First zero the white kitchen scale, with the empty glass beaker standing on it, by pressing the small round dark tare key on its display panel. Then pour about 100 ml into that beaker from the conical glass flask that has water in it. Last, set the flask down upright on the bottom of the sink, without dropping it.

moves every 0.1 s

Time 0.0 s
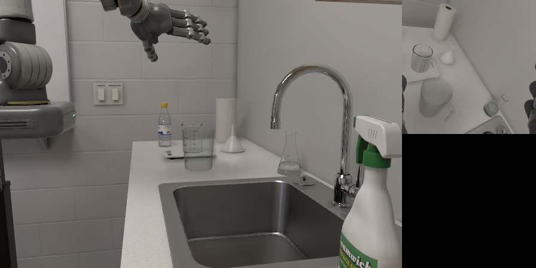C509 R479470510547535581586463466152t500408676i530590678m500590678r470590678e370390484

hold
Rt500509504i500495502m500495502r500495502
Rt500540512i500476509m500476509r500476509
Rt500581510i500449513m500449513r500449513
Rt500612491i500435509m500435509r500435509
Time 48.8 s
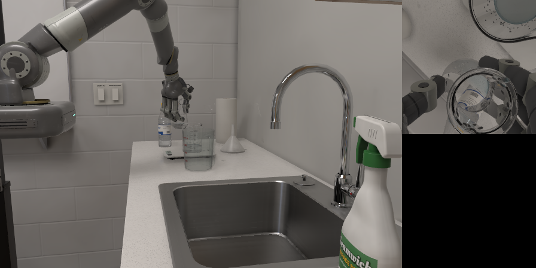C509 R473534627514589543439542433054t500460675i530520678m500537678r470529678e450430509

hold
hold
hold
hold
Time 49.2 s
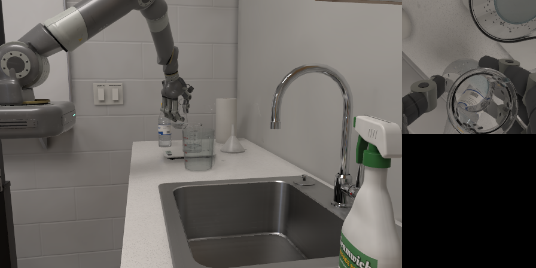C509 R473534627514589543439542433054t500460675i530520678m500537678r470529678e450430509

hold
hold
hold
hold
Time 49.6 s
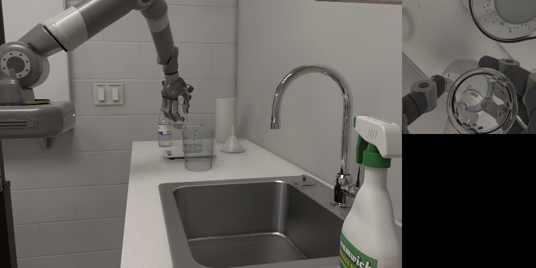C509 R473534627514589543439542433054t500460675i530520678m500537678r470529678e450430509

hold
hold
hold
hold
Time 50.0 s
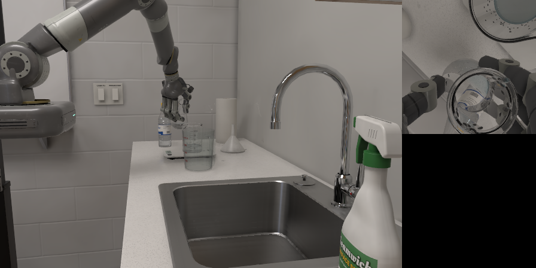C509 R473534627514589543439542433054t500460675i530520678m500537678r470529678e450430509

hold
hold
hold
hold
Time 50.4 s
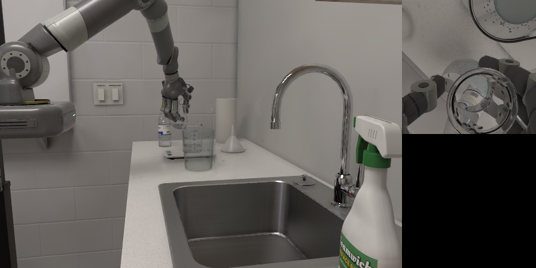C509 R473534627514589543439542433054t500460675i530520678m500537678r470529678e450430509

hold
hold
hold
hold
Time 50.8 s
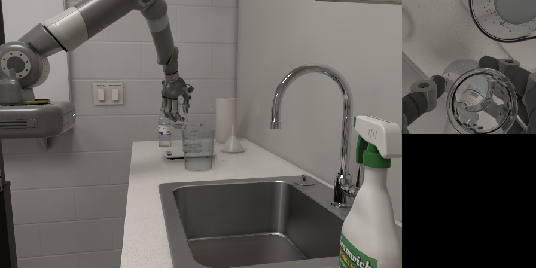C509 R473534627514589543439542433054t500460675i530520678m500537678r470529678e450430509

hold
hold
hold
hold
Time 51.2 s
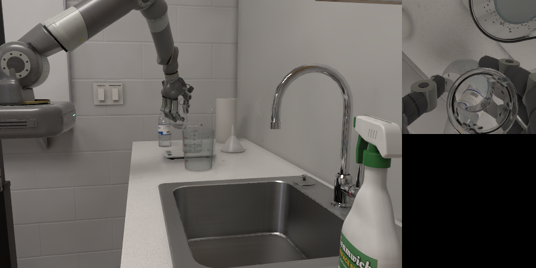C509 R473534627514589543439542433054t500460675i530520678m500537678r470529678e450430509

hold
hold
hold
hold
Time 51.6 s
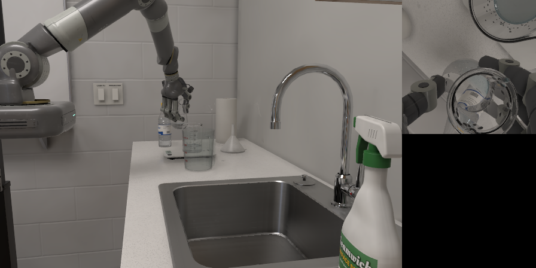C509 R473534627514589543439542433054t500460675i530520678m500537678r470529678e450430509

hold
hold
hold
hold
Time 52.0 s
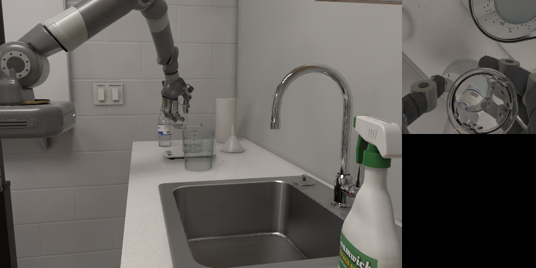C509 R473534627514589543439542433054t500460675i530520678m500537678r470529678e450430509

hold
hold
hold
hold
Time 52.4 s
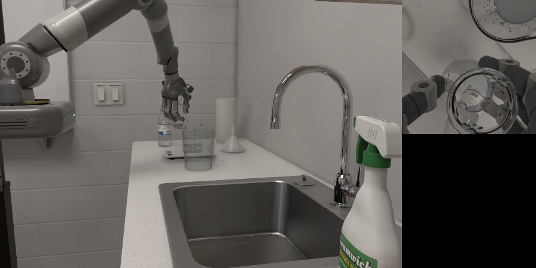C509 R473534627514589543439542433054t500460675i530520678m500537678r470529678e450430509

hold
hold
hold
hold
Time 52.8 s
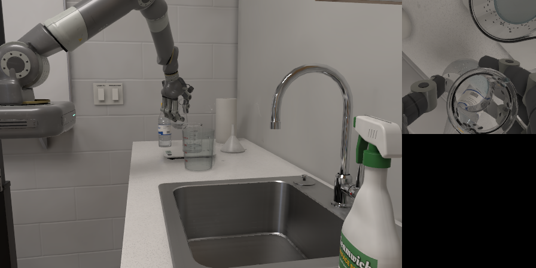C509 R473534627514589543439542433054t500460675i530520678m500537678r470529678e450430509

hold
hold
hold
hold
